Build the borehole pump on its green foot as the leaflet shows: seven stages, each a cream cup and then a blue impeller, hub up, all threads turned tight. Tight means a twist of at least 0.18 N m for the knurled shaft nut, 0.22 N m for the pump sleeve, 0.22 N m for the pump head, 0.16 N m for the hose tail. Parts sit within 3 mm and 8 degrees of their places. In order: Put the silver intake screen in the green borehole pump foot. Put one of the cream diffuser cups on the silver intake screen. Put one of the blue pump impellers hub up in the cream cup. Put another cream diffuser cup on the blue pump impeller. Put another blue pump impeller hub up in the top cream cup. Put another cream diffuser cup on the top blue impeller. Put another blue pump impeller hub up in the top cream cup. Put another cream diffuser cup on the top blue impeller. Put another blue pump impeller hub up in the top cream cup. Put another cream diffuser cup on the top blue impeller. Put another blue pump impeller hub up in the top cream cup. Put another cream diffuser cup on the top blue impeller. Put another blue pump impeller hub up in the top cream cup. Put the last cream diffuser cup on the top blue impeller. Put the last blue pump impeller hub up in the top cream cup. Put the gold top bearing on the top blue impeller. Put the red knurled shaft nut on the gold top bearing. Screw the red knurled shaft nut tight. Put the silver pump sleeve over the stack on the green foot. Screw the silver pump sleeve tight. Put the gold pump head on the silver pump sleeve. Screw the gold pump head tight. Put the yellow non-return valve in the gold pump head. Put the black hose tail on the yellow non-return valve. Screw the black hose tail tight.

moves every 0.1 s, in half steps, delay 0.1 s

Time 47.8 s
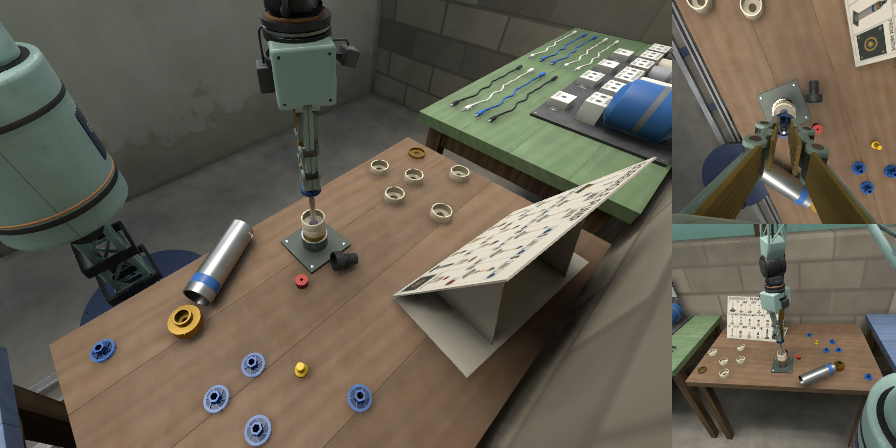C548 R482599362500600500521500402015e444403370

R500558500
R499558498500498500500
R498554501
R500548500
R497542499
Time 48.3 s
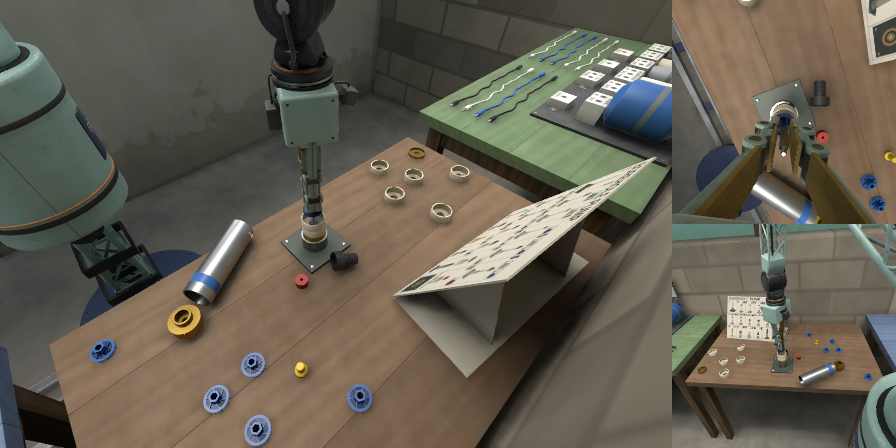C548 R482612363500600500522500402015e452413369

R500538500
R500528500
R499518498
hold
hold
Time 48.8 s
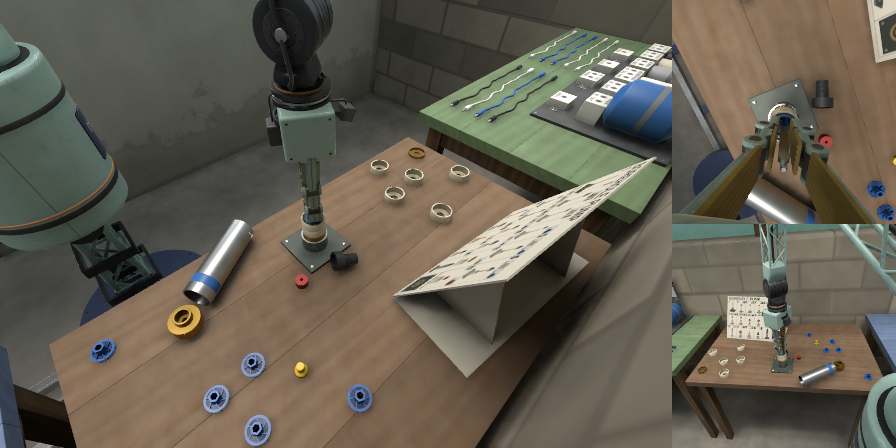C548 R482619362501600501521500402016e457419367

hold
hold
hold
R500502500500500500513
hold
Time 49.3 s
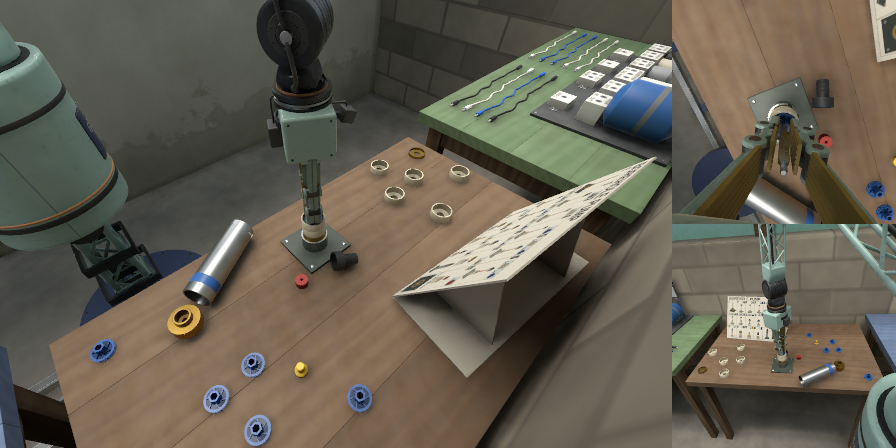C548 R482619362500600500521500402016e457420368

hold
hold
hold
R501502502
hold
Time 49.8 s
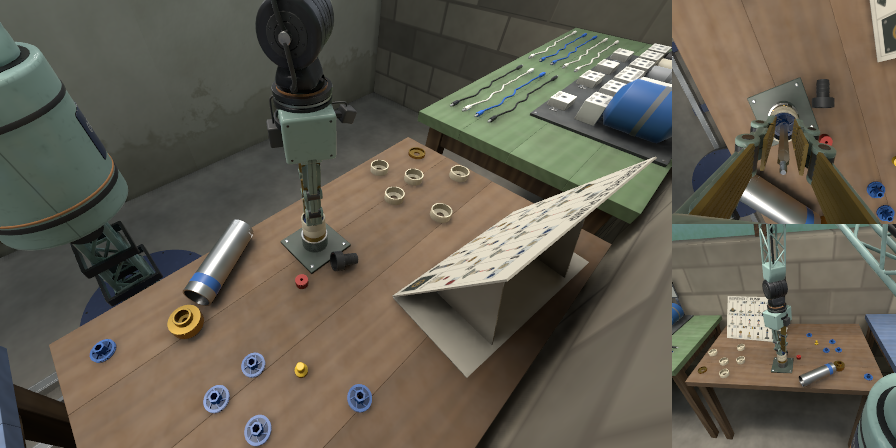C548 R482619362500600500521500402028e457420368

hold
R500468500
R500434500
R500406500
R501398502
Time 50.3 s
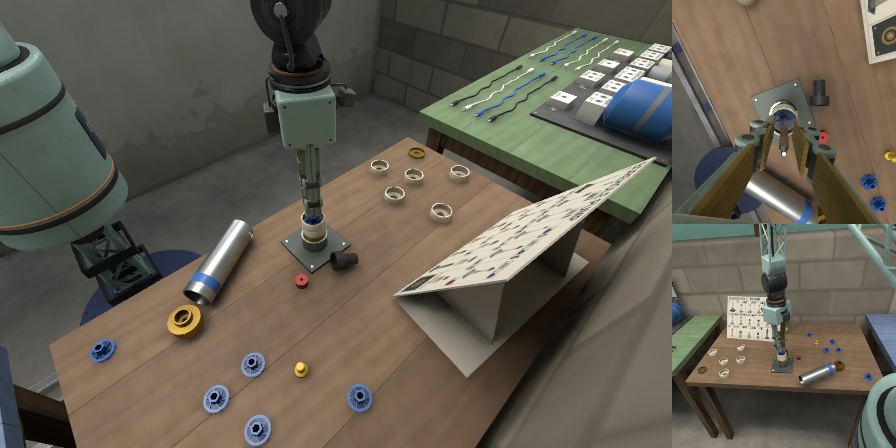C548 R482610362500600500522500402029e453414369

R501392502
R505396504501500502540
R529422518501504502540
R554452539501510502540
R571490554499512503537
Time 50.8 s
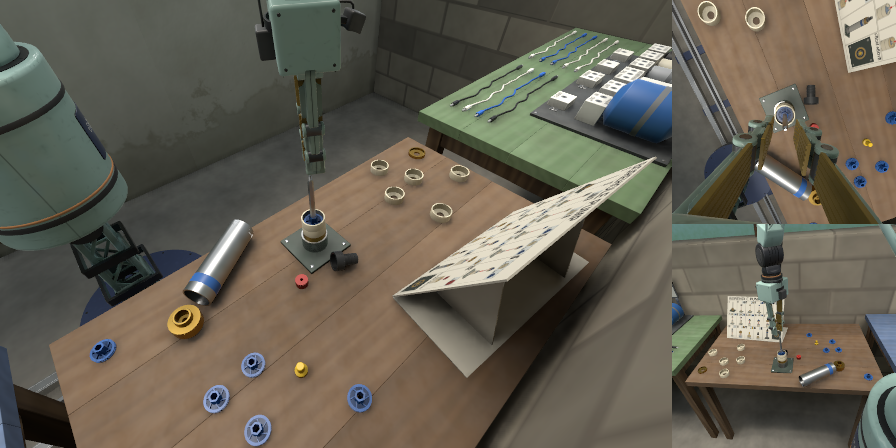C548 R488584367501600500518500402046e435394376

R579520559499510503500
R580540561500510500500
R579548559501512497500
R575554557503512496500
R571562554503512496500
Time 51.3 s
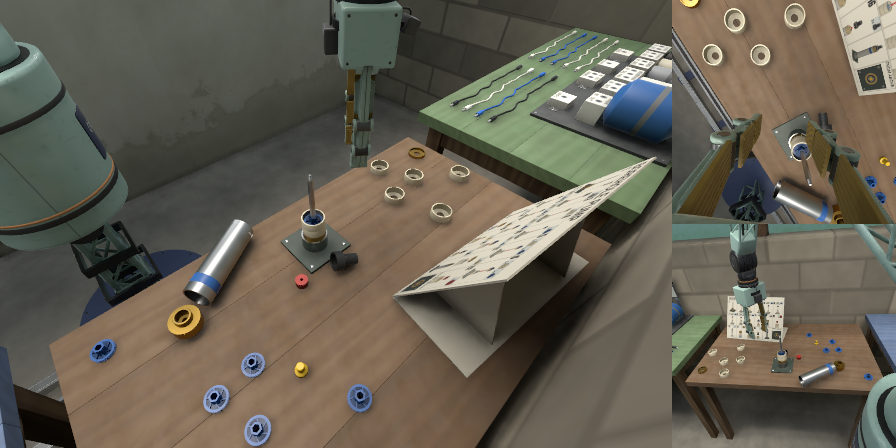C548 R507592381498600499508499400070e447404385

R567568550502512495500
R564572549502512495500
R560578547502512495500
R557582544502512495500
R552586540502512495500
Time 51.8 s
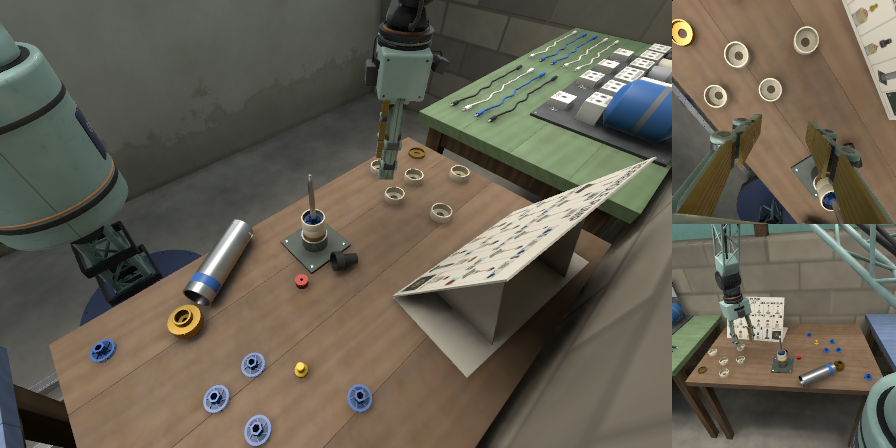C548 R524612394498600499496499400070e463424394

R545588535502512495500
R532584525502510495500
R522572515502508495500
R511542508
hold
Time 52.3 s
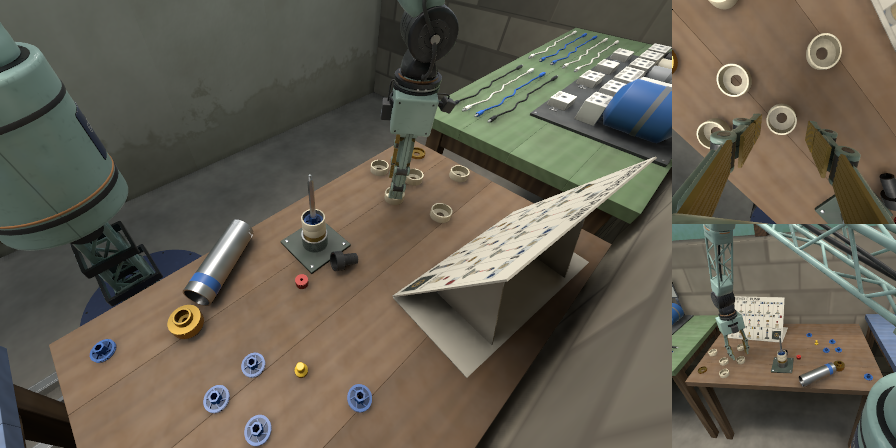C548 R533633401498600500487500401070e475445399

hold
hold
R501520502
R505536504
R504542503
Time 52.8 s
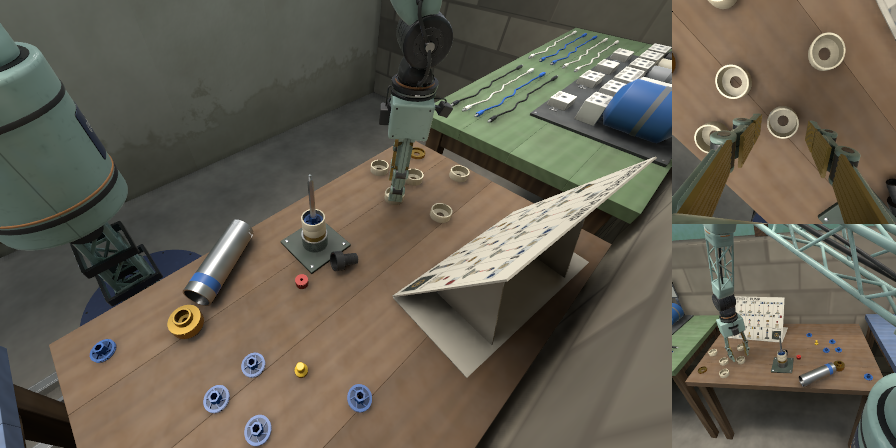C548 R533636401500600500487500401070e476447399

R500528500
R500512500
R500504500499502498500
hold
R500500500500500500473
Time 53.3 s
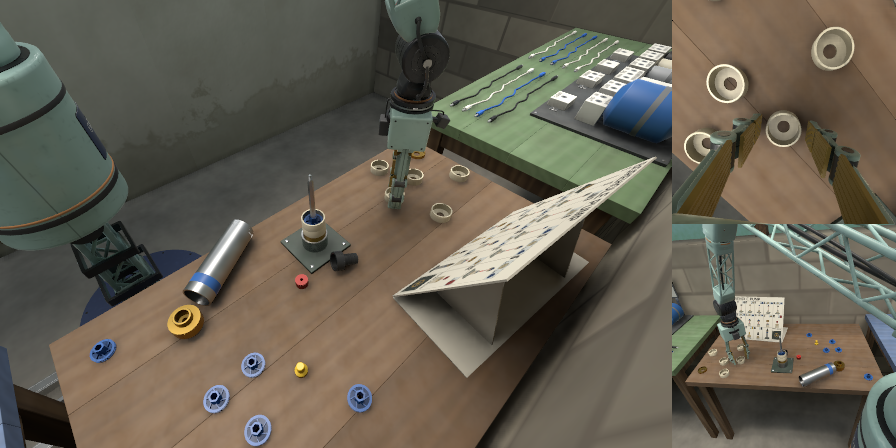C548 R534641401500600500486500401070e478453400

hold
hold
hold
hold
hold
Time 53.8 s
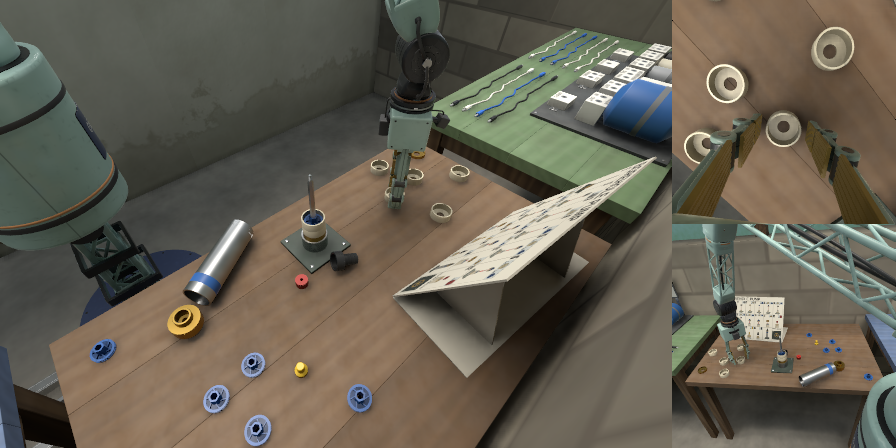C548 R534641401500600500487500401070e478453400

hold
hold
hold
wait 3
R497468499
R494434497
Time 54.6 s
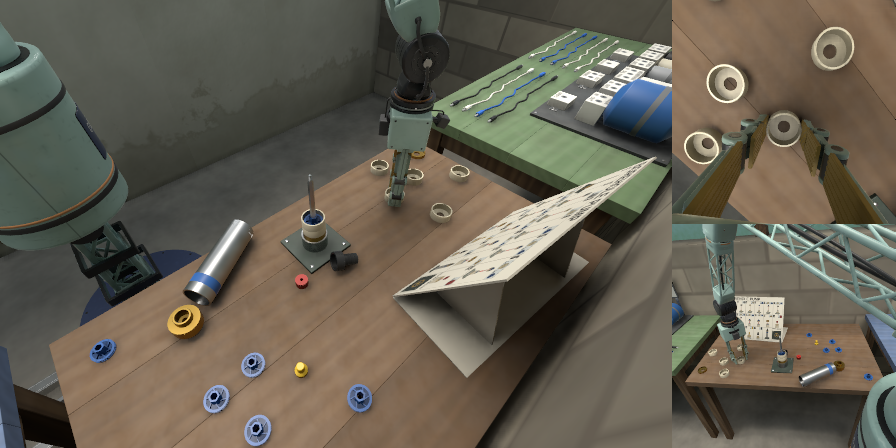C548 R534641401500600500487500401051e478453400

R482410487500502500500
R471410477
R460410470500502504500
R455410465500502504500
R451416461500504504500
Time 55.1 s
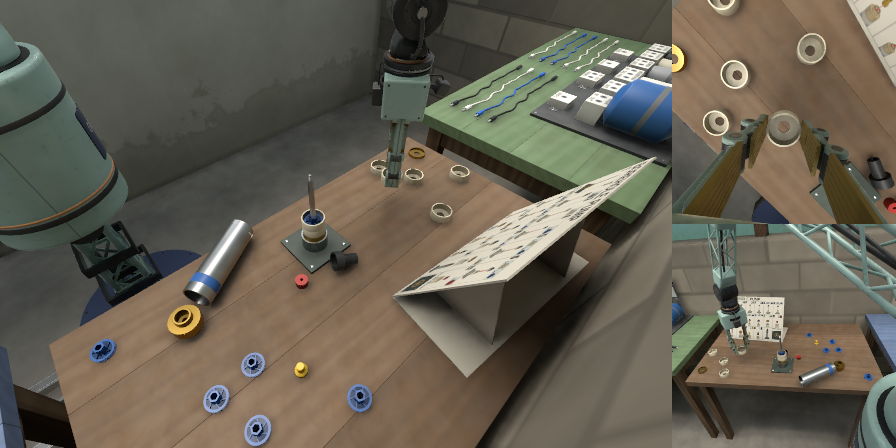C548 R528619397502600500486500401051e468432396

R445420459
R443424456498502505500
R441426455498502505500
R438430454498504505500
R435434449
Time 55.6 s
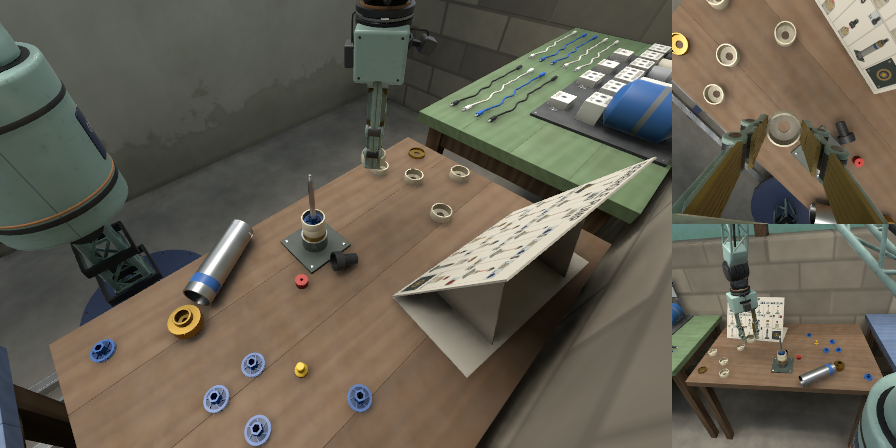C548 R513597386502600500483501401051e453410389

R431444447500502504500
R425452443500502504500
R420470439498502505500
R420490439498504505500
R431512447
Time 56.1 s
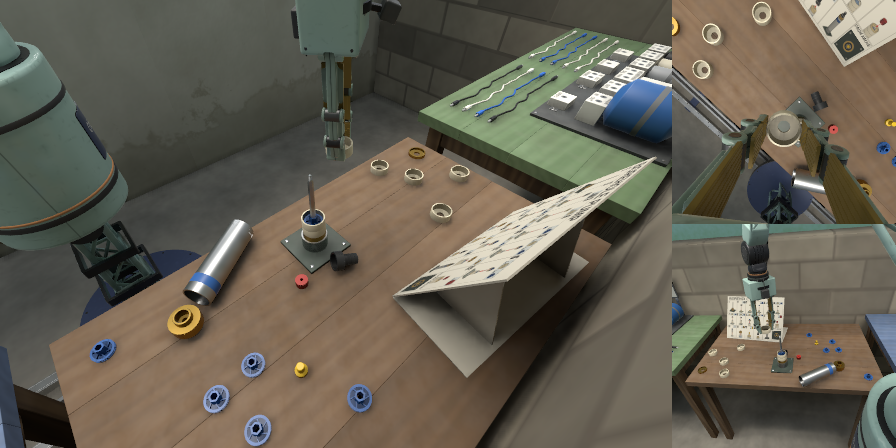C548 R492583370502600501481501402051e435393377

R444522458
R468518476
hold
hold
hold
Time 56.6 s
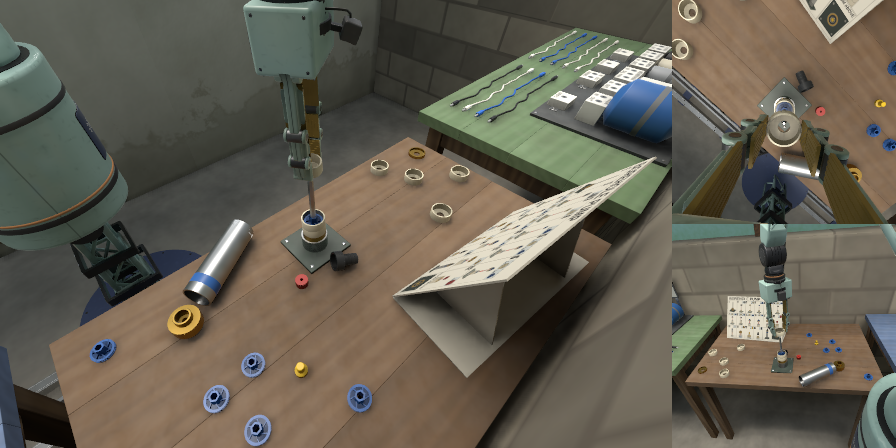C548 R482586363500600500479500402051e435394372

R499530498
R499560498
R502584499
R500588500
R500588500
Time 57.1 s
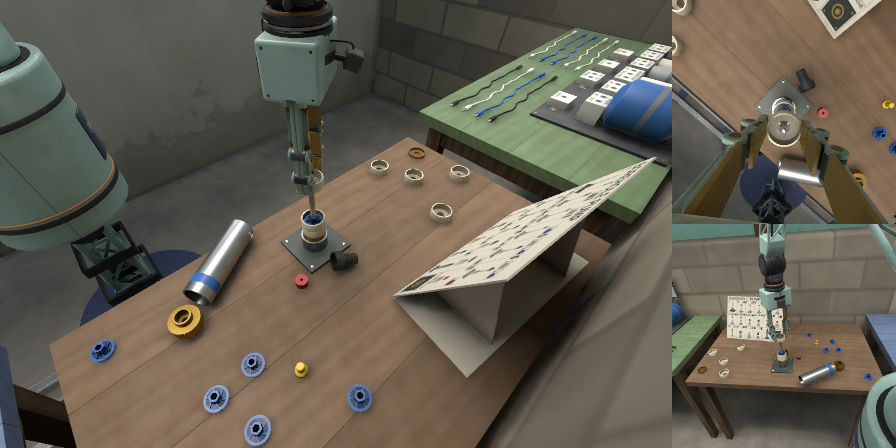C548 R482600362499600500480500402051e446406370

R500580500
R500556500
R500536500
R499524498
R497518499
